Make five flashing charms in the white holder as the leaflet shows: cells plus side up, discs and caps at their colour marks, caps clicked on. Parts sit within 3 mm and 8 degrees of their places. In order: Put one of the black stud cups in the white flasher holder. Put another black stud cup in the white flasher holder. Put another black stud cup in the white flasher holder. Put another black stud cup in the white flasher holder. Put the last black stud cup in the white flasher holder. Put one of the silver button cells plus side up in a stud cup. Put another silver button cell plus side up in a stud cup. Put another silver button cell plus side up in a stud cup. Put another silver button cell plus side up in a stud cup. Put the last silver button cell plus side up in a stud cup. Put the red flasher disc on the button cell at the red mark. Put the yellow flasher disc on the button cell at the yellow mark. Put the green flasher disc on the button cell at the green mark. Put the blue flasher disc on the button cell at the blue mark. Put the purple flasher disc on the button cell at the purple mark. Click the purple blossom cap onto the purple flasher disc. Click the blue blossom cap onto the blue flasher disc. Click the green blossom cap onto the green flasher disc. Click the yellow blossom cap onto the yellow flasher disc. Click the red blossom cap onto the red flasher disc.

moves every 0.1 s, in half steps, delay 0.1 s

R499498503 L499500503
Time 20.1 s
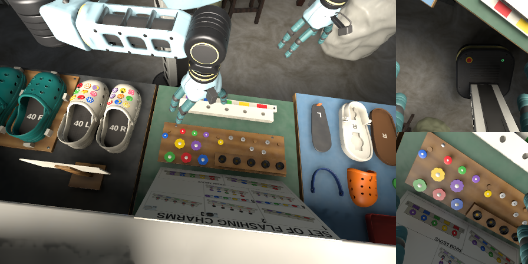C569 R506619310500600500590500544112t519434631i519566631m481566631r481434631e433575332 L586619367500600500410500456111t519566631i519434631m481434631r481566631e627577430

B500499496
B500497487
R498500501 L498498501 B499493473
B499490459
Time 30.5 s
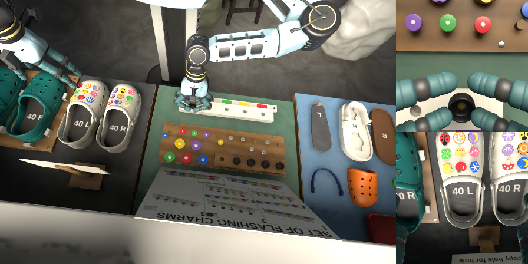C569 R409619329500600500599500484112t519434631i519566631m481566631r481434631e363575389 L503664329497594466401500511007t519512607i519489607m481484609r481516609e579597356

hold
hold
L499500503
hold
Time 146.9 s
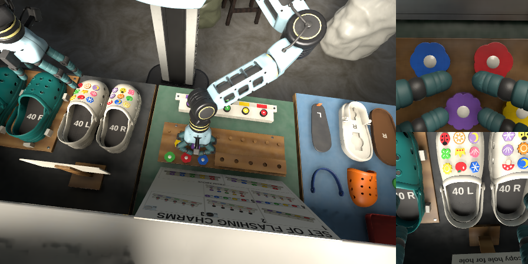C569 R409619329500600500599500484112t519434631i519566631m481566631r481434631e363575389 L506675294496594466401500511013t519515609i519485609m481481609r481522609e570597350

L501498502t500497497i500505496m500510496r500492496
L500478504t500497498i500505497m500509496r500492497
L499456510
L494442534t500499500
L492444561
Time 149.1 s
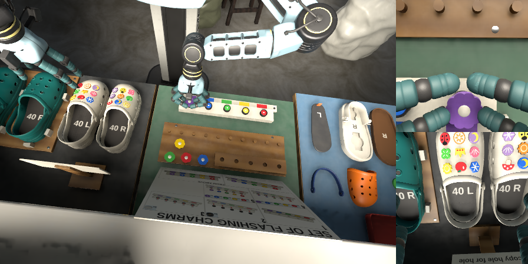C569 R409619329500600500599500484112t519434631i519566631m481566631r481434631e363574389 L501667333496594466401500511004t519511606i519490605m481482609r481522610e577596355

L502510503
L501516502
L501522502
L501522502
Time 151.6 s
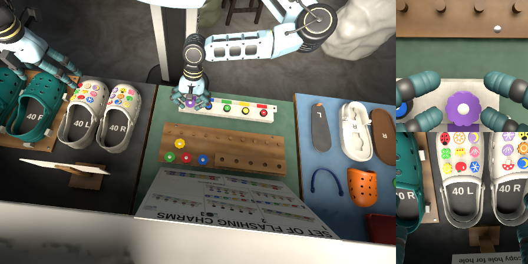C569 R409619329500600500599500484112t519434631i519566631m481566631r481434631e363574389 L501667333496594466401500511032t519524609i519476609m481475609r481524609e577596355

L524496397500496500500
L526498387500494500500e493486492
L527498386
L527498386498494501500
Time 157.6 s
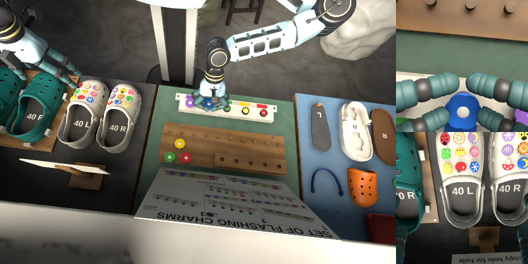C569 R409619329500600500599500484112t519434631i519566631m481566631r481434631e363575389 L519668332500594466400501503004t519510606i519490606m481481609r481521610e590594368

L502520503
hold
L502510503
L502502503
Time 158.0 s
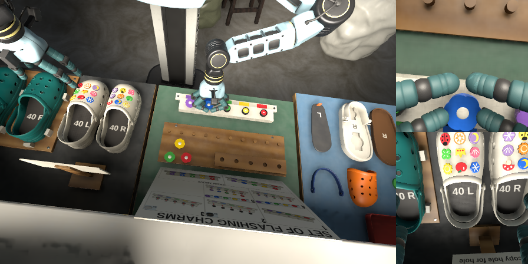C569 R409619329500600500599500484112t519434631i519566631m481566631r481434631e363575389 L519670331500594467400500503004t519510606i519490606m481481608r481521608e590595367

hold
hold
L500502504
hold
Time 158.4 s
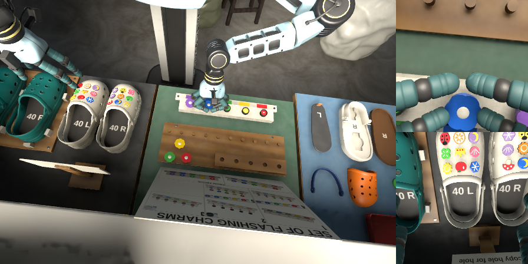C569 R409619329500600500599500484112t519434631i519566631m481566631r481434631e363575389 L519669331500594467400500502004t519510606i519490606m481481609r481521608e590595368

hold
L502500503t500501500
L500496504t500504501i500497501m500505497r500494497
Lt500510503i500490503m500499500r500500499
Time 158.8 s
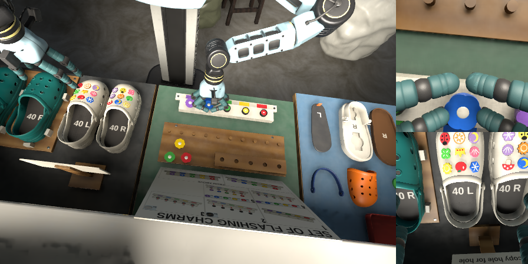C569 R409619329500600500599500484112t519434631i519566631m481566631r481434631e363575389 L519669331500594467400500502004t519511606i519490606m481481609r481521609e590595368

Lt500512502i500486503m500494500r500503500
L501498502t500510502i500488503r500504501
hold
hold
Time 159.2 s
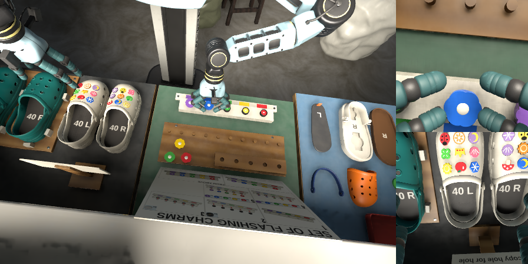C569 R410619329500600500599500484112t519434631i519566631m481566631r481434631e363575389 L519669332500594466400501502027t519523609i519479609m481477609r481523609e590595368

L499488498r500501500
L492478491
L472478461498502501500
L448488429496504500500
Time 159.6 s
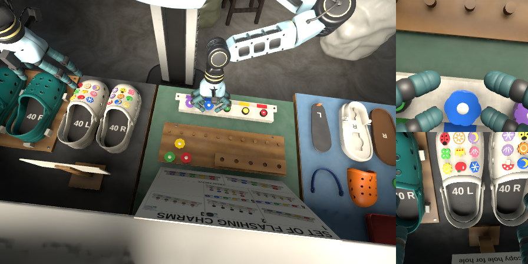C569 R410619329500600500599500484112t519434631i519566631m481566631r481434631e363575389 L519667331500594466400500503033t519525610i519476610m481475609r481525609e590594368

L431496404e427500425
L423498395494504501500e418502425
L420496394494506501500e418498433
L421496396492506502500
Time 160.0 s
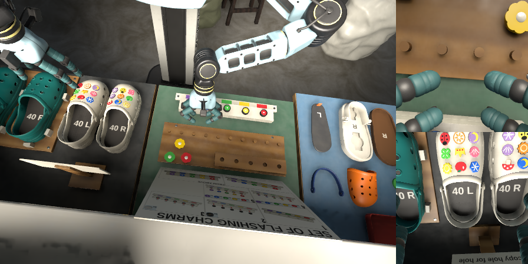C569 R409619329500600500599500484112t519434631i519566631m481566631r481434631e363575389 L509666317499594465400501504033t519525610i519475610m481475609r481525609e580594357

L421496396492506502500
L421498396492506502500
L423502395491506501500
L426508400491506501500
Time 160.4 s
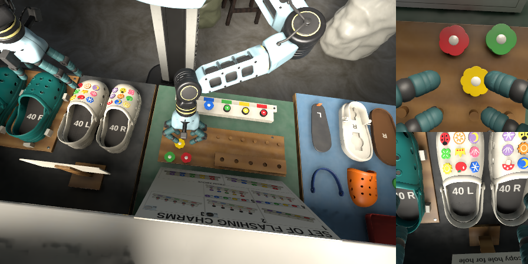C569 R409619329500600500599500484112t519434631i519566631m481566631r481434631e363575389 L495666299498593462400500508033t519525610i519475610m481475609r481525609e565595347

L442518423
L464528452494504501500
L484524477
hold
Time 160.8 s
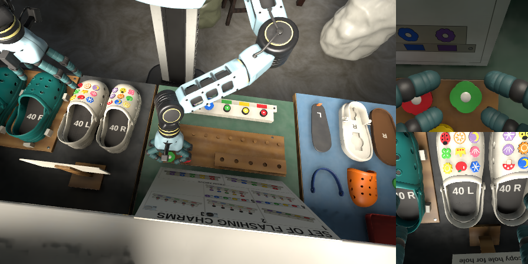C569 R409619329500600500599500484112t519434631i519566631m481566631r481434631e363575389 L484669284497592460401501510033t519525610i519475610m481475609r481525609e551598343

L500504500
hold
hold
L502506503
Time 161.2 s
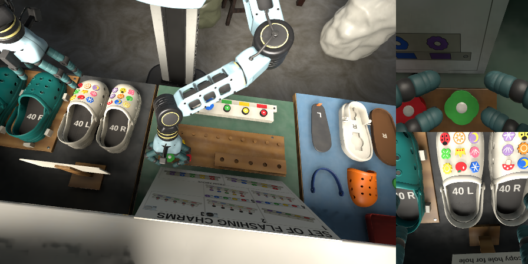C569 R409619329500600500599500484112t519434631i519566631m481566631r481434631e363575389 L484671283496591459401501511033t519525610i519475610m481475609r481525609e550599343

L502514503
L502520503
L501520502
hold
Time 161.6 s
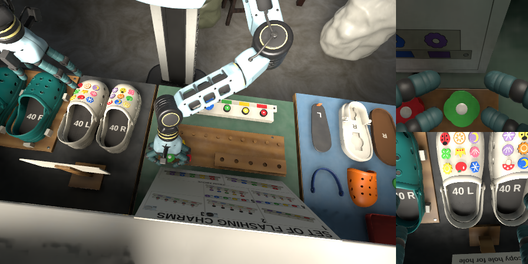C569 R409619329500600500599500484112t519434631i519566631m481566631r481434631e363575389 L484673283496591458401501511033t519525610i519475610m481475609r481525609e550600343

hold
hold
hold
L501500502t500489500i500511500m500512500r500488500
L501502502t500499499i500502499m500503499r500498499
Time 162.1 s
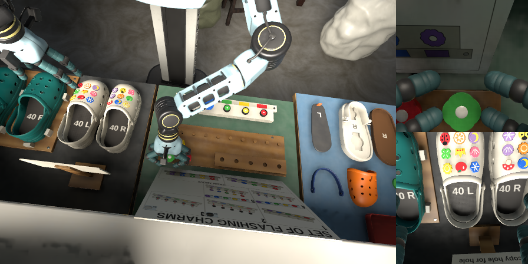C569 R409619329500600500599500484112t519434631i519566631m481566631r481434631e363575389 L484674283496591458401501511033t519525610i519475610m481475609r481525609e549601343

Lt500496498i500506497m500506498r500494498
Lt500497498i500505497m500507497r500494497
Lt500495498i500506497m500507497r500493497
Li500505498m500508497r500492497
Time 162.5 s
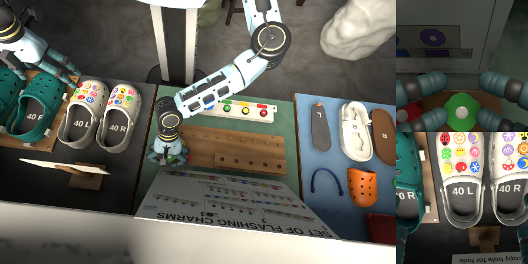C569 R409619329500600500599500484112t519434631i519566631m481566631r481434631e363575389 L484674283496591458401501511020t519519608i519482608m481480609r481520609e549601343

Lt500498499m500509496r500492496
Li500502499
hold
L501498502
L502478503
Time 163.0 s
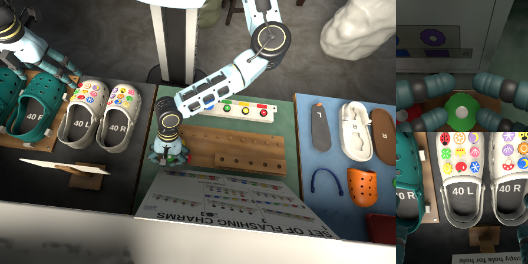C569 R409619329500600500599500484112t519434631i519566631m481566631r481434631e363575389 L484674283496591459401501511011t519515607i519487606m481480609r481520609e549601343

L507456508
L526442524498502501500
L547444544
L569462561500502500500
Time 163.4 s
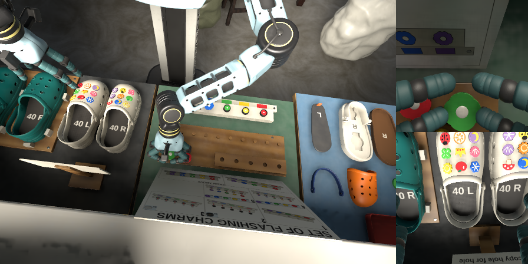C569 R409619329500600500599500484112t519434631i519566631m481566631r481434631e363575389 L486668285495591458401500512011t519515607i519487605m481480609r481520609e552598343

L580480571502502499500
L585494575502502499500
L584498578502502499500e587486548
L583498576502504499500
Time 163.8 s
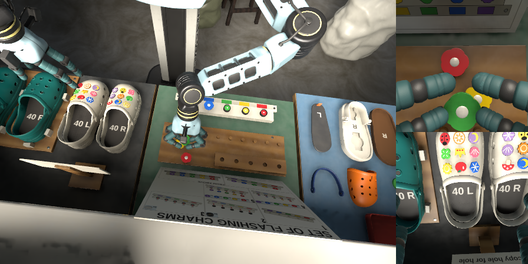C569 R409619329500600500599500484112t519434631i519566631m481566631r481434631e363575389 L499664297495590458401500513011t519515607i519487605m481480609r481520609e568595349

L583498576
L584500578
L584502578502502499500
L584502578
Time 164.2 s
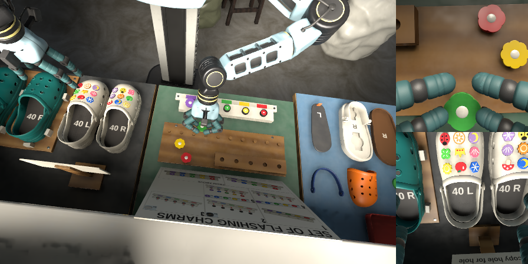C569 R409619329500600500599500484112t519434631i519566631m481566631r481434631e363574389 L513664309494590458401500515011t519515607i519487605m481480609r481520609e583593359

L584500578502502499500
L584500578502502499500
L580502576503504501500
L566510563
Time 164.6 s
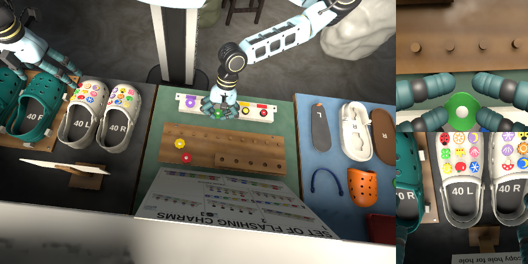C569 R410619329500600500599500484112t519434631i519566631m481566631r481434631e363575389 L527664322493590458401500516011t519515607i519487605m481480609r481520609e595592375

L548516546
L527514526
L513508513
hold
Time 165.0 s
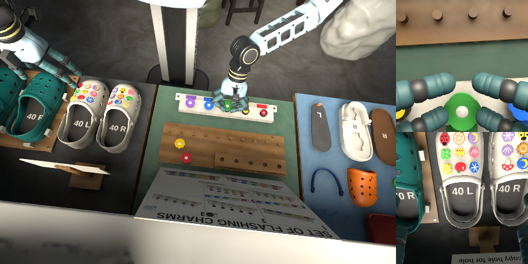C569 R410619329500600500599500484112t519434631i519566631m481566631r481434631e363575389 L535666329492591459402500518011t519515607i519487605m481480609r481520609e601591389

hold
hold
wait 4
L500502500
L500506500
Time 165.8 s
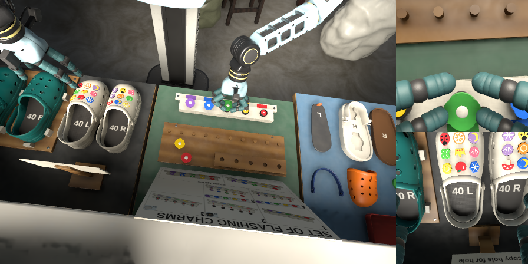C569 R410619329500600500599500484112t519434631i519566631m481566631r481434631e363574389 L535666330493591459402500517011t519515607i519487605m481480609r481520609e601591390

L500514500
L501518502
L501522502
L499522503
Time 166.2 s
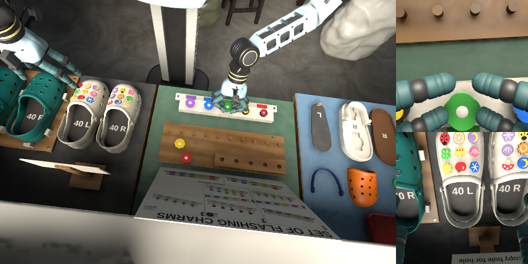C569 R410619329500600500599500484112t519434631i519566631m481566631r481434631e363574389 L535668330493591459402500517011t519515607i519487605m481480609r481520609e601591389

L500520504
L500516504
L502508503500500500500m500509497r500492497
L502502503
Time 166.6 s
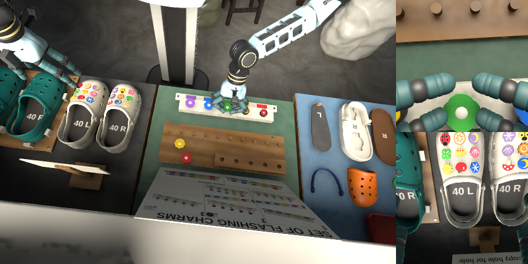C569 R409619329500600500599500484112t519434631i519566631m481566631r481434631e363574389 L535669329493591459402500518011t519515607i519487605m481480608r481520608e601592388

L502500503
hold
hold
L499502503
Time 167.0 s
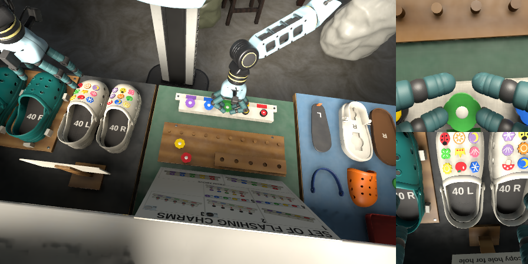C569 R409619329500600500599500484112t519434631i519566631m481566631r481434631e363575389 L535669330493591459402500518011t519515607i519487605m481480609r481520609e601592388

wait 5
L499500503i500499500m500508496r500492496
L499496503t500504501i500495502m500503498r500497498
Lt500508503i500490504m500497500r500502500
Lt500509502i500489503m500495500r500505500
